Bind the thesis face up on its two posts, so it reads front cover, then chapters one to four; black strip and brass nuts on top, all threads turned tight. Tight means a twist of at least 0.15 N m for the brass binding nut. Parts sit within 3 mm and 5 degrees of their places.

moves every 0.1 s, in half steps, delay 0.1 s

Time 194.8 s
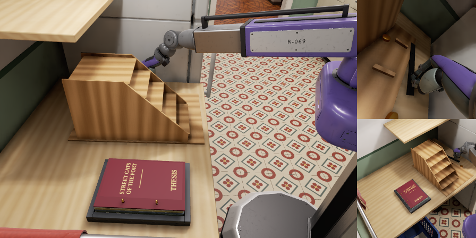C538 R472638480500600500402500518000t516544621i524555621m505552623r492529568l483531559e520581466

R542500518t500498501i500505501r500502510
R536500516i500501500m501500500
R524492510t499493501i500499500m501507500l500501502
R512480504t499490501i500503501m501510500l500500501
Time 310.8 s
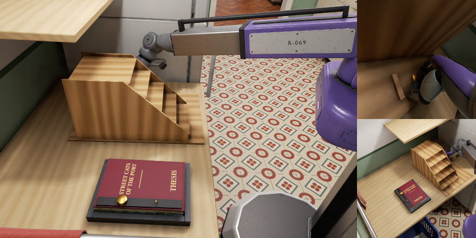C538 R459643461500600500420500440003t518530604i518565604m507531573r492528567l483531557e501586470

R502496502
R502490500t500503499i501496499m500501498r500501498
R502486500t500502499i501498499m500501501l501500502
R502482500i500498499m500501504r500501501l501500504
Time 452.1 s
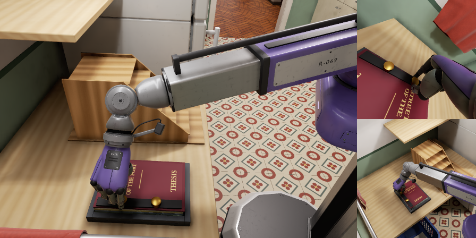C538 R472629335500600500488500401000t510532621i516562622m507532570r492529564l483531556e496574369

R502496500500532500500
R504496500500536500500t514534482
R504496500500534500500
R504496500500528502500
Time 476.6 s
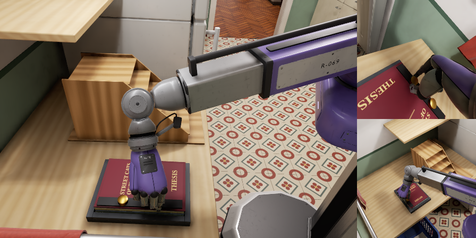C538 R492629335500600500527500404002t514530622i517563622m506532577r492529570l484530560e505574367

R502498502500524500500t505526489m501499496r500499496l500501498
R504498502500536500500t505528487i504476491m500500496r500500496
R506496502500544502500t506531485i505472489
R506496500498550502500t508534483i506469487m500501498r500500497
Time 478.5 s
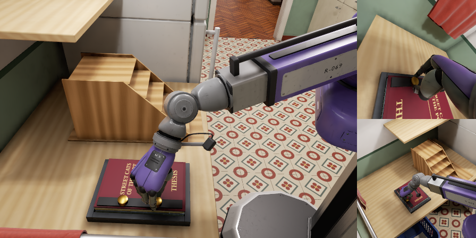C538 R492629335500600500447500415000t506532620i517562622m507533570r492529564l483531557e527573368

Ri500501500r500500499l499500500
Rt502500500r500500499l500500501
Rt502500500l501500500
Rt502497499i500504500
Rt502497499
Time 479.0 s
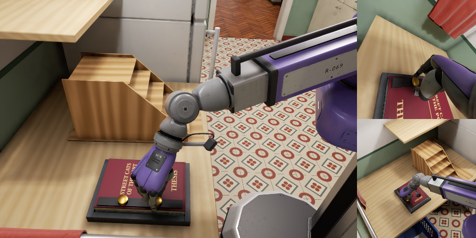C538 R493629334500600500447500415004t505529621i517564622m507533570r492529564l483531557e528573368

Rt501497499
Rt501498500i500501500m500500502r500500502l500500502
Rt504497501i499502500m500501508r500500503
Rt506498502i498503501m500501511r499501509l500501507
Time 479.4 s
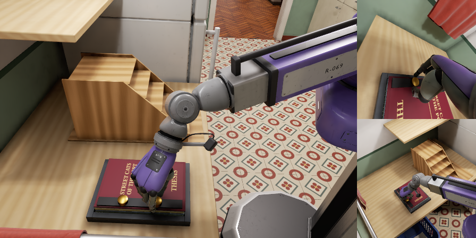C538 R493629334500600500447500415009t507526620i517567622m507533570r492529565l483531557e528573368

Rt506499502m499502511l500501510
Rt504500501m500501506r499502508l500501510
Rm500501504r500501503l500500505
Rt502500500m500501503r500501503l500500504
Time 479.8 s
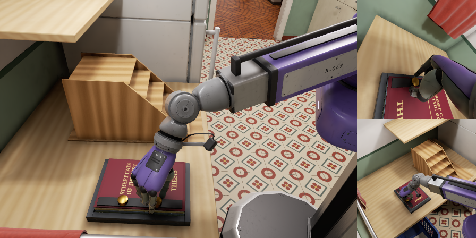C538 R493629334500600500447500415013t513524622i515571623m506534583r492530574l482531566e528573368

Rm499502503l500501502
R502496500l500501502
R502486500m500501501
R498474502500498500500
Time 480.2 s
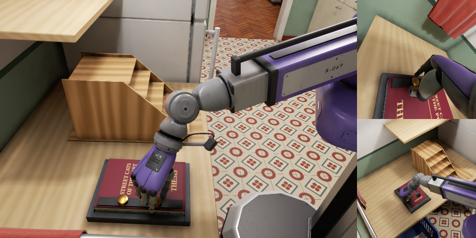C538 R493629334500600500447500415014t515524622i515570623m506536586r492531578l482532569e528573368

R488470502500484500500l500500501
R476472502500470500500
R466484502500460500500
R464492502498458500500m500500501
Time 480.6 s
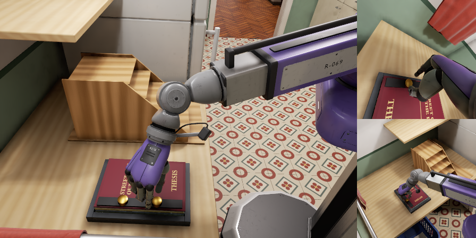C538 R490624334500600500458500409014t515524622i515570623m506536586r492531578l482532570e523569368

R462498502498456500500
R464498502500456500500
R464498504500456500500
R464498502500458500500
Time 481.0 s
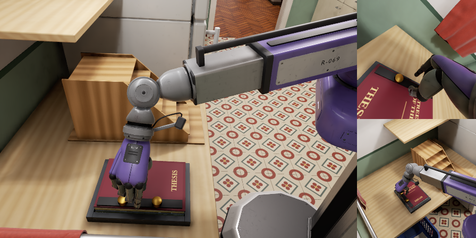C538 R482623335500600500488500401014t515524622i515570623m506536587r492531578l482532570e508569369

R464498502500458500500
R466500502500460498500
R470508502500464500500
R476516502500470500500
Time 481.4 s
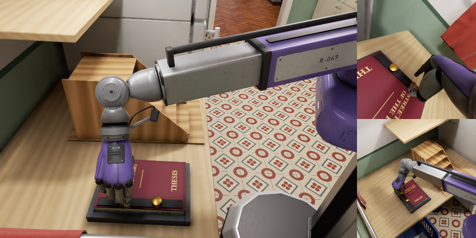C538 R475624335500600500517500401014t515524622i515570623m506536587r492531578l482532570e492569368

R486524502500482500500
R496526502
R502516502
hold
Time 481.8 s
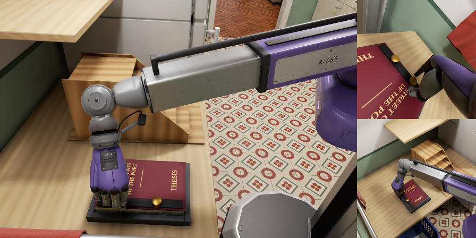C538 R472629335500600500528500404014t515524622i515570623m506536587r492531578l482532570e485574367

R502498500
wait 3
R502498502
R502498504t500501500i500495499
Rt500505500i500492499
Ri500494499
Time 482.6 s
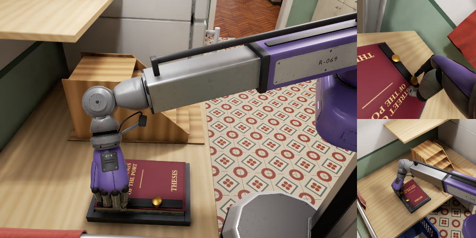C538 R472629335500600500527500404012t515525622i515568623m506536587r492531578l482532570e485574367

Ri500499500
Rt500504500i500504500
Rt500504500
Rt500505500
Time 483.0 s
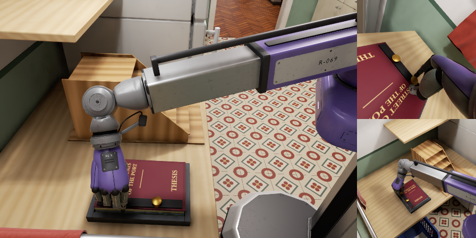C538 R472629335500600500527500404008t515529622i515567623m506536587r492531578l482532570e485574367

Rt501507498i501495500m500500499
Rt503521492i503480496m500499496r500499497l501500498
Rt504532483i505467488m500498496r500499496l501499496
Rt505535481i506466485m500498496r500499496l502499496
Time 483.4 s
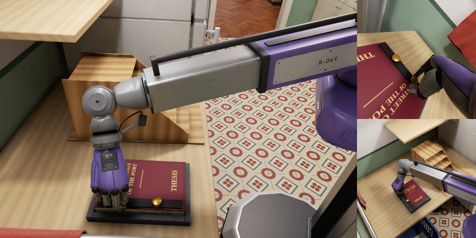C538 R472629335500600500527500404003t515532622i516564623m506536585r492531577l482532569e485574367

Rt505536481i506465485m500498496r500499496l502499496
Rm500498496r500499496l502500496
Ri506467485m500499496r500499496l501499496
Rm500499496r500499496l501499496
Ri506466485m500499496r500499496l500500497
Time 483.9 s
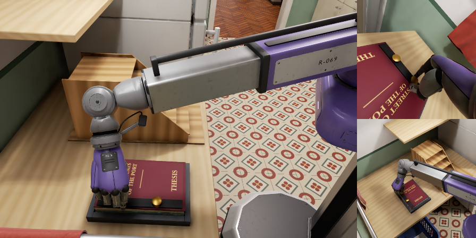C538 R472629335500600500527500404001t515532621i516563622m506533579r492529572l484531562e485574367

R502496500500502500500m500499496r500499496
R504496500500512500500m500499496r500499496l500501498
R504496500500524500500m500499496r500500496
R504496500500536500500
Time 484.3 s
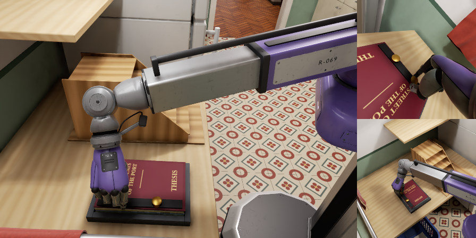C538 R472629335500600500524500403000t515532622i517563622m507532575r492528568l484530559e486574367

R504496500498544502500m500500497r500500497l500500499
R504496500498550502500
R504496500500552502500t511536480m500501498r500500497
R504496500500548500500
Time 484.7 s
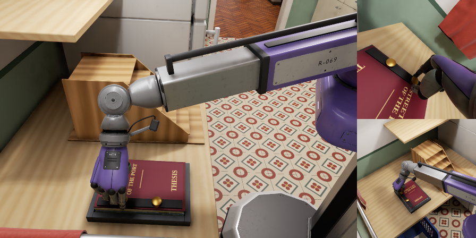C538 R472629335500600500496500400000t509533621i518562622m507532571r492528565l483531557e494574369

R504496500500546500500
R504496498500544502500t517536481i504468486r500501498
R502496498500540502500t520536480
R502496500500534502500
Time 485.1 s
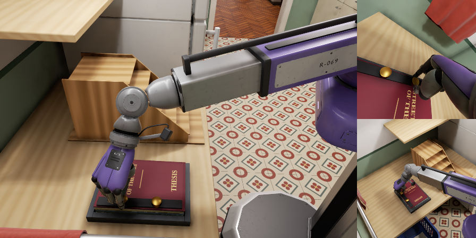C538 R473629335501600500464500407000t504533620i518560622m507532570r492528564l483531556e503574369

R504496502500528500500
R508496500500518500500t521535480i506469486
hold
hold
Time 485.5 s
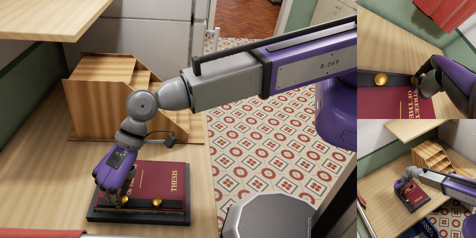C538 R472629335500600500447500415000t506535620i516561622m507532570r492529564l483531556e507574368

Rt516527488i504477492
Rt507510497i501492498r500500499
Rt500499500i500501500r500500501
R508496498r499500500
Rr500500499
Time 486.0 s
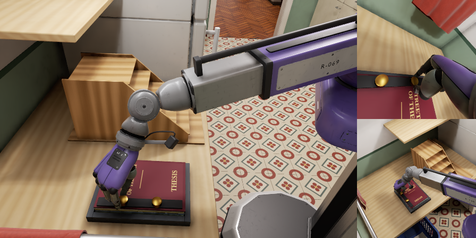C538 R472629335500600500446500416000t504532620i516563622m507532570r493529564l483531556e508574368

Rt502500500i500499500r500500499
Rt503499500i500502500
Rt506494500i500507500m500500504r500500503l500500503
Rt510492500i500511500m500500507r500499505l500500505
Rt511493501i499508501m500502511r499501509l500501510
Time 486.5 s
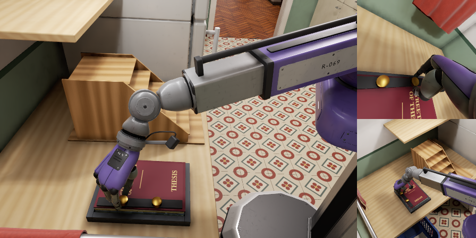C538 R473629335500600500446500416006t506529621i516566622m507532571r493528565l483531557e508574367

Rt506498501m500503507r499501506l500501506
Ri499499500m500501505r499501504
Ri500498500m500501503r500501503l500500502
Rt499501500i500497500m500501503r500501503l500500503
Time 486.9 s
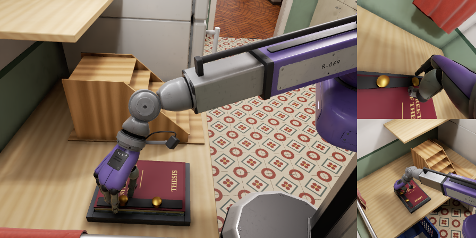C538 R473629335500600500446500416015t516523622i515573623m507534581r492529573l483531565e508574367

Rm500501503
Rm500501503r500501502l500501502
Rm499501503l500501502
Rr499501501l500501502
Rl500501503
hold
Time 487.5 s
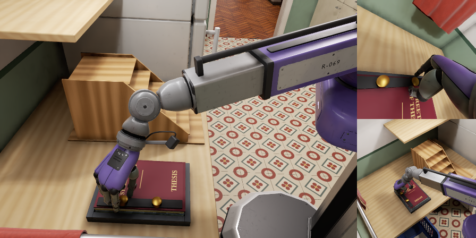C538 R473629335500600500446500416014t515524622i515571623m506536586r491531578l482532569e508574367

hold
Rl500500501
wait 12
R502496502
R502494502
R502492502
R502484502
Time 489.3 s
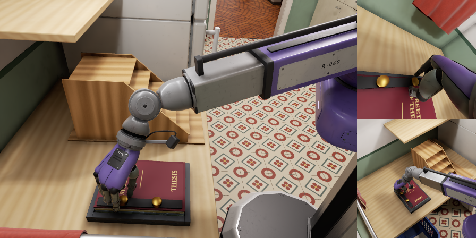C538 R473629335500600500446500416014t515524622i515571623m506536586r491531578l482532570e508574367

R502470500500502500500
R510448492500514500500t500496500i500504500
R522432480500528500500t500493500i500508500
R534426468500542502500t501490500i500510500
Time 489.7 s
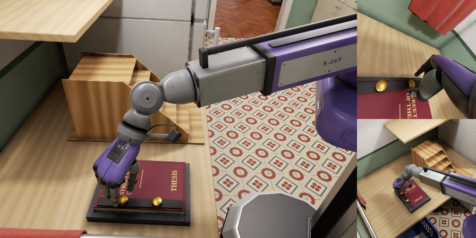C538 R474621334500600500441500419017t515522622i515572623m506536586r491531578l482532570e510569367

R540428462500554502500t501489500i500511499
R544432460500558500500t500492500
R542436462500554500500
R532448470500544500500
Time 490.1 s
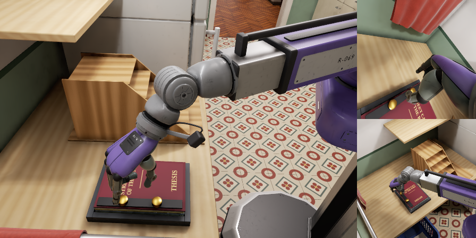C538 R481608326500600500417500445034t515511622i515584623m506536586r491531578l482532570e524557357

R522464480500530500500
R510482490500516500500
hold
hold
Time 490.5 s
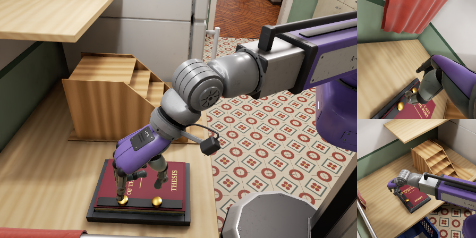C538 R485602322500600500408500461035t515510622i515585623m506536586r491531578l482532570e531551349

hold
R502498502
hold
hold
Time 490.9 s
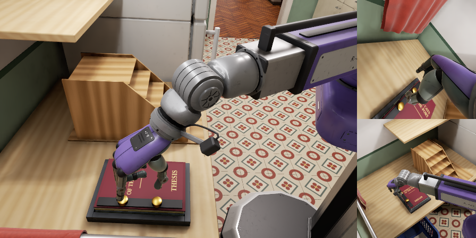C538 R485602322500600500408500461035t515510622i515585623m506536586r491531578l482532570e531551349

hold
hold
hold
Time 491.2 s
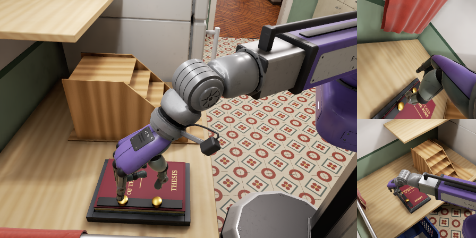C538 R485602322500600500408500461035t515510622i515585623m506536586r491531578l482532570e532551349

hold
hold
hold
hold
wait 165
done
